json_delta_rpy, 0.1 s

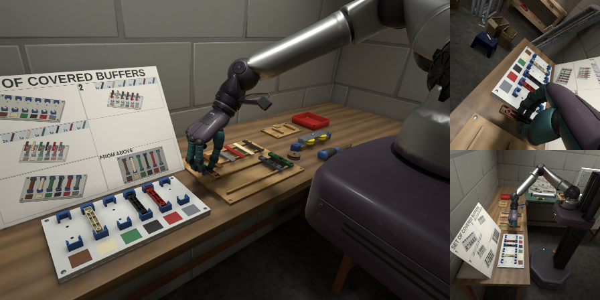R 463 125 65, -1 -1 -100, -13 99 0, 10, tips 15 34 124, 24 59 125, 6 60 125, -10 42 56, -22 42 51. Base. Camera -33 405 398, 74 -50 -45, -53 -85 6

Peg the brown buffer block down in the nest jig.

{"arm": {"position": {"x": -0.6, "y": 22.7, "z": 0.2}, "grip": 0.00}}
